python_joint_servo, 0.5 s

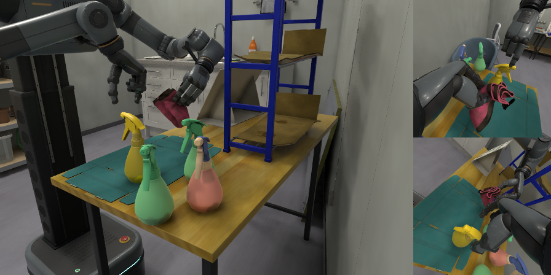R joints 40 42 -45 119 67 -80 -20, 480 -30 243, 6 -17 -98, 5 98 -17, 42, tips 17 6 123, 27 86 125, 6 43 75, -13 40 67. L joints 21 51 -23 104 97 -67 -2, 508 143 215, -43 -47 -77, -75 67 1, 5, tips 18 -28 124, 24 -50 125, 6 -48 125, -12 -45 120. Torso joints 728. Base. Camera 1148 -534 413, -58 75 -34, 79 61 -1
right.servo_j([0.706, 0.731, -0.780, 2.078, 1.175, -1.399, -0.352])
right.gripper.move(0.042)
right.move_thumb(0.017, 0.006, 0.123)
right.move_index(0.027, 0.086, 0.125)
right.move_middle(0.006, 0.043, 0.075)
right.move_ring(-0.013, 0.040, 0.067)
left.servo_j([0.362, 0.894, -0.396, 1.810, 1.700, -1.173, -0.031])
left.gripper.move(0.005)
left.move_thumb(0.018, -0.028, 0.124)
left.move_index(0.024, -0.050, 0.125)
left.move_middle(0.006, -0.048, 0.125)
left.move_ring(-0.012, -0.045, 0.120)
torso.move(0.728)
base.move(0.000, 0.000, 0.000)

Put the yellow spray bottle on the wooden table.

right.servo_j([0.633, 0.748, -0.653, 2.012, 1.345, -1.317, -0.466])
right.move_thumb(0.017, 0.007, 0.123)
right.move_middle(0.006, 0.044, 0.074)
right.move_ring(-0.013, 0.040, 0.066)
left.servo_j([0.363, 0.894, -0.396, 1.809, 1.701, -1.174, -0.032])
left.gripper.move(0.000)
left.move_thumb(0.018, -0.045, 0.118)
left.move_index(0.023, -0.038, 0.120)
left.move_middle(0.006, -0.042, 0.122)
left.move_ring(-0.012, -0.044, 0.119)
